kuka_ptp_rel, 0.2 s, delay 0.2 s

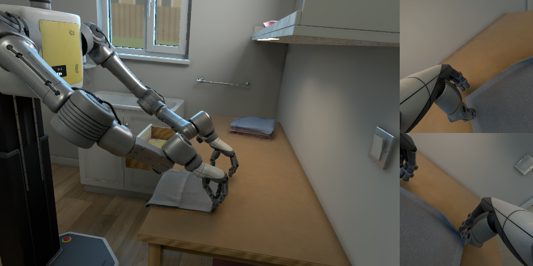R joints 60 35 -96 84 8 -52 104, 721 -99 846, 18 1 -98, 98 4 18, 0, tips 17 40 133, 25 50 134, 4 49 134, -12 51 131. L joints 38 23 -50 78 12 -64 59, 725 129 836, 0 0 -100, -100 -4 0, 53, tips 13 -16 134, 25 -86 136, 7 -85 136, -12 -86 131. Torso joints 834. Base. Camera 735 -912 1363, -11 94 -33, 99 14 8

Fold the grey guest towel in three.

L: PTP_REL {A1 -0.43, A2 -0.45, A3 -0.21, A4 -1.24, A5 -0.62, A6 1.22, A7 0.16}
L: GRIP(53.2)
